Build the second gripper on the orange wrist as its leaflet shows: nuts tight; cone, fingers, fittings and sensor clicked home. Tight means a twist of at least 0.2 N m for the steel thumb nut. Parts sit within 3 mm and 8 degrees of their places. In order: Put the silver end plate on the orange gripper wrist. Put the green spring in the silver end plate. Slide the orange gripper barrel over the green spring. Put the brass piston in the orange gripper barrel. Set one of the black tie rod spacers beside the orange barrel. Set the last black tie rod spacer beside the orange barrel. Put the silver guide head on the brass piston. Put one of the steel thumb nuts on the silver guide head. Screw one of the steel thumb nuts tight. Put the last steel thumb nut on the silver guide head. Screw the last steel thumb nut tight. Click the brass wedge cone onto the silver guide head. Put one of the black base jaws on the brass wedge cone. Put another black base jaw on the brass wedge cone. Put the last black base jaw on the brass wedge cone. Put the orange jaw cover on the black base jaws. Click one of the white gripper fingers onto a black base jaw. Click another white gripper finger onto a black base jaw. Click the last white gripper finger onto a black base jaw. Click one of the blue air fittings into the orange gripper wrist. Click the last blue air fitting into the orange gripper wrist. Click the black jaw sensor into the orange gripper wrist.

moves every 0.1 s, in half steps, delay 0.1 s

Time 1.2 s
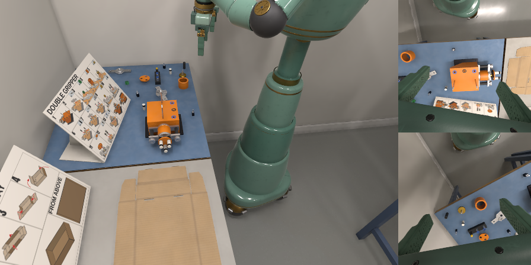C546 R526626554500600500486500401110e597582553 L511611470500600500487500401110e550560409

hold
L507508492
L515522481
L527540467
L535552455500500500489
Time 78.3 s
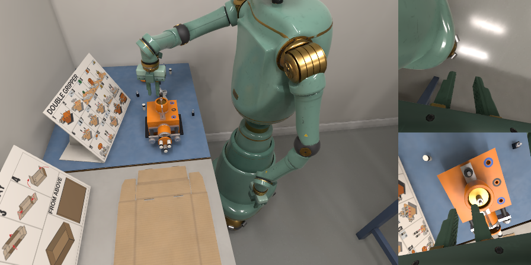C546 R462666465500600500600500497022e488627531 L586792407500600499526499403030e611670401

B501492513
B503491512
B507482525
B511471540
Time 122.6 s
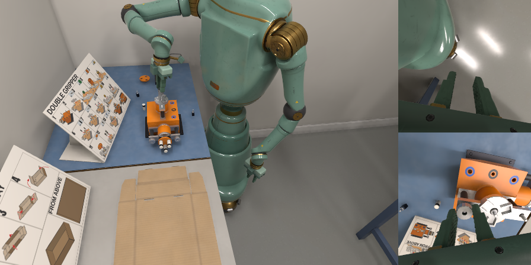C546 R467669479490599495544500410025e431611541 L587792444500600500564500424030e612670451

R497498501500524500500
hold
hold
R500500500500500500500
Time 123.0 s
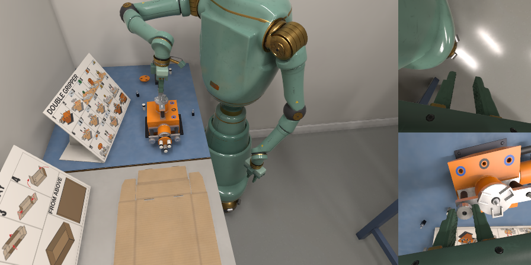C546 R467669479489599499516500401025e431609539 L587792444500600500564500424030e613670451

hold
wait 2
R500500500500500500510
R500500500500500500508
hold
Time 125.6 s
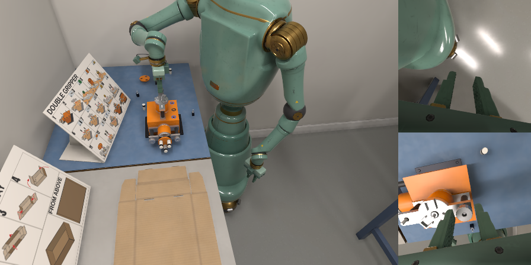C546 R467669479501600500472500596033e437630543 L587792444501600500564499424030e612670451

R500500500499392502500
R500500500499392502500e505510498
R502500501501392503500e501500498
R500498500502394501500e498496499
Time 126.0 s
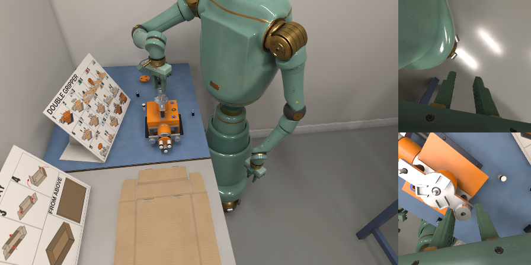C546 R467669479500600500410500544033e439635543 L587792444501600500564499424030e613670451

R500498500500394500500e500500500
R500500500500392500500e502504501
R500500500500392500500e500500500
R500500500500392500500
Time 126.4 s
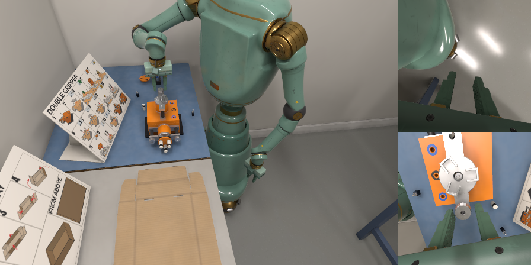C546 R467669479500600500406500465033e439635543 L587792444501600500564499424030e612670451

R500500500500392500500
R500500500500394500466
R502498501500428500500
R500500500499472502500
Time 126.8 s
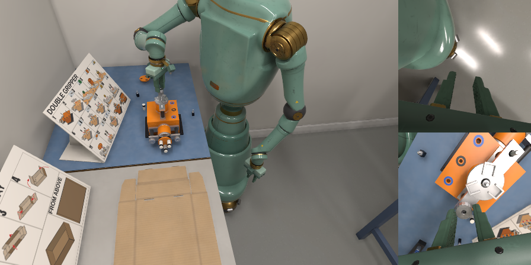C546 R467669479500600500457500410026e441638543 L587792444500600500564499424030e613670451

hold
R498500499499504502500
R498500499499538502500
R498500499500582500500e490482501
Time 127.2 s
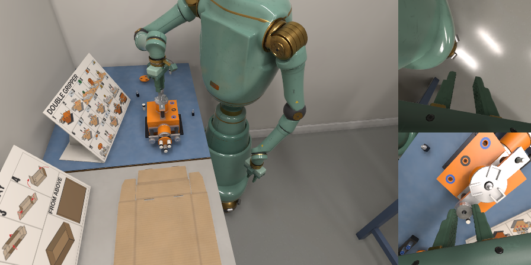C546 R467669479500600500458500409025e441638543 L588792444501600500564499424030e613670451

R498500499500604500500
R498500499500610500500
R498500499500612500500e484472500
R496500498500610500500
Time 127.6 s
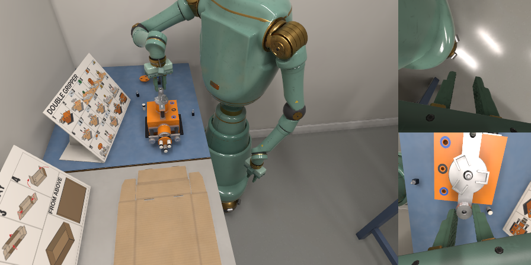C546 R467669480500600500407500462025e438633543 L587792444500600500564499424030e612670451

R496498498499612502500
R496498498499610502500e488472501
R495498497499612502500
R495498497499612502500
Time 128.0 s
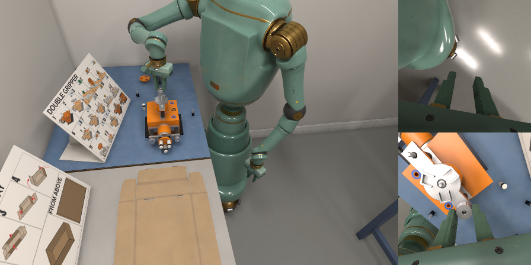C546 R467669480501600501409500542025e436627543 L588792444500600500564499424030e612670451

R495498497499612502500
R494498499499612502500e491478500
R494498499499612502500
R494498499499610502500
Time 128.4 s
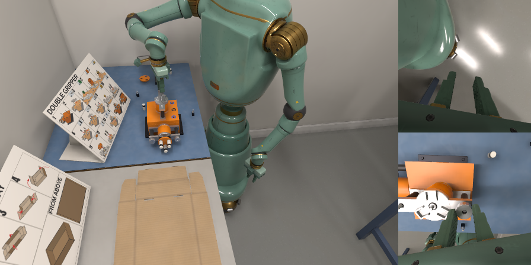C546 R468669479501600500470500595025e433622543 L588792444500600500565500424030e612670451

R493498501500610500500
R493498501500612500500
R493498501499612502500e496480500
R492498502501610503500
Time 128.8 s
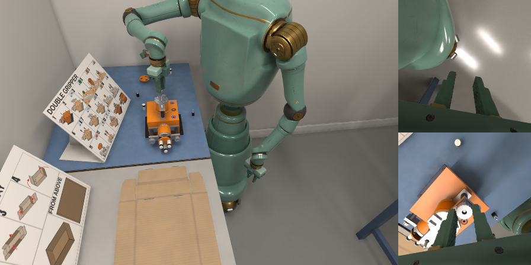C546 R468669479501600500549499587025e432616543 L588792444500600500565500424030e613670451

R494498503501612503500
R494498503502610501500
R494498503502612501500
R495498504500610500500e498484499
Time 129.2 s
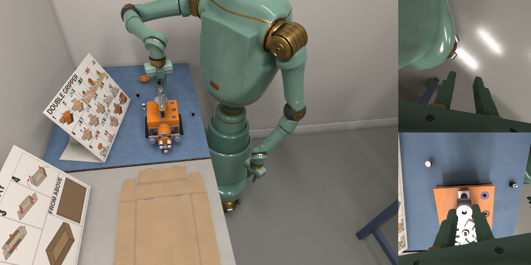C546 R467669479501600499597499523025e431612542 L588792444500600500564500424030e613670451

R495498504500610500500
R495498504500610500500
R498498504501612498500
R498498504501612498500
